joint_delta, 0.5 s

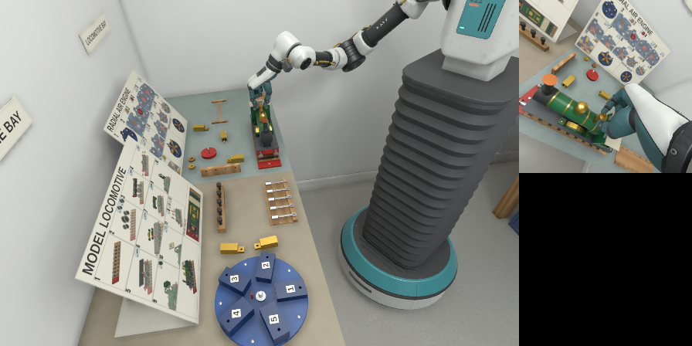R joints 9 39 105 18 -81 37, 472 -460 1005, 0 0 -100, 87 -49 0, 6, tips 15 32 124, 16 60 125, 7 45 63, -10 41 56, -22 42 51. Torso joints 449. Base. Camera 1020 343 1553, -40 -62 -67, -80 59 -8

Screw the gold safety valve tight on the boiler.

R500500500500500500501t487501500i512500500m500499505r500499505l501499504 B500500500
